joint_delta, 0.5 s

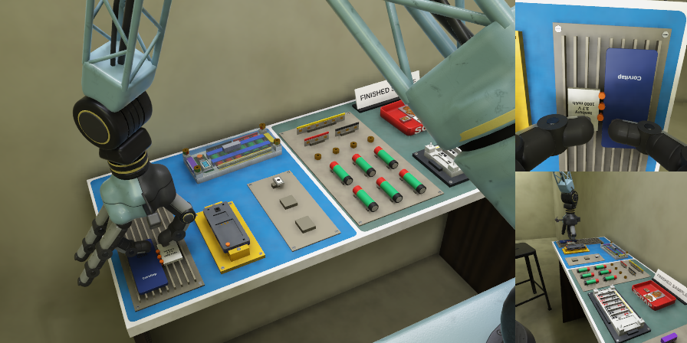R joints -17 46 9 110 -17 26 -52, 626 247 31, 0 -2 -100, 0 100 -2, 13, tips 0 -19 158, 30 125 157, 0 17 160, -30 122 159. Torso joints 549. Base. Camera -24 287 670, 73 -28 -62, -40 -91 -7

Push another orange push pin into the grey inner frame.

R513502510502504492490501t500500500i500500500m500500500r500503497 B500500500
